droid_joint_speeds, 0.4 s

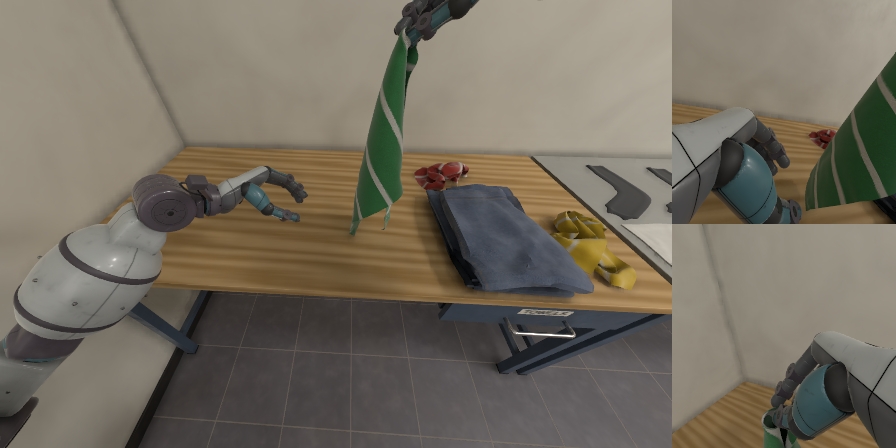R joints 132 60 -75 114 99 -41 54, 693 -68 1293, -1 75 -67, 93 25 28, 0, tips 21 47 153, 32 63 155, 5 58 153. L joints 45 48 -10 130 66 -52 53, 640 140 978, 7 -80 -60, -99 3 -16, 46, tips 21 -25 154, 30 -91 154, 6 -91 155. Torso joints 374. Base. Head 5 45. Camera 236 7 1327, 70 6 -71, 9 -100 0

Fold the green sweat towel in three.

[0.06, -0.01, 0.03, -0.03, -0.13, 0.10, 0.21, 0.99, 0.000, 0.000, 0.000, 0.000, 0.000, 0.000, 0.000, 0.000, 0.000, -0.01, -0.04, -0.01, -0.02, -0.03, 0.02, 0.04, 0.62, 0.000, 0.000, 0.000, 0.000, 0.000, 0.000, 0.000, 0.000, 0.000, 0.001, 0.000, 0.000, 0.000, 0.00, 0.00]
